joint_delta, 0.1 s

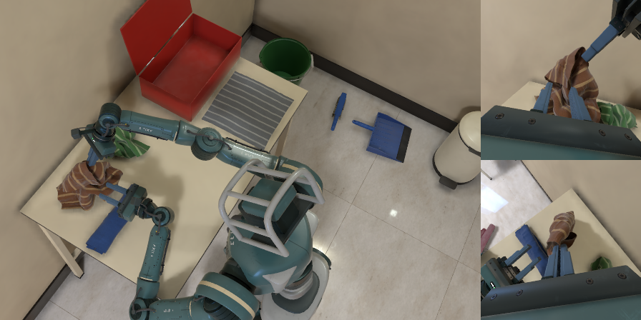R joints 106 -11 -88 14 -68 83 -39, 649 46 214, 19 43 -88, 91 -41 0, 2. L joints 45 21 -57 114 -29 -80 -116, 572 88 147, 99 10 -4, 10 -100 0, 33. Torso joints 264. Base. Camera -71 557 1758, 18 -44 -88, -87 -50 7

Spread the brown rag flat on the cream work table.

R500500500500500500500502 L513466493453475484504495 B500500500
